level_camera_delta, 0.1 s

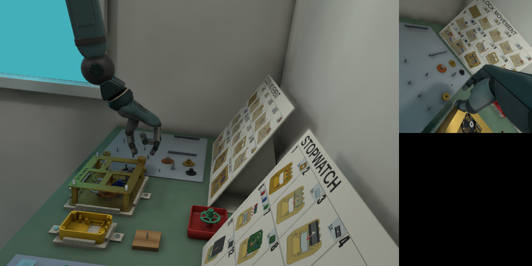R -111 354 826, 0 100 0, 99 0 15, 16, tips 15 25 124, 15 69 125, 6 43 74. Base. Camera 1230, 3 33 94, 100 -10 0

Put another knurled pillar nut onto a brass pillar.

R500521502500499500499t500499500i500499500m500500500 B500500500
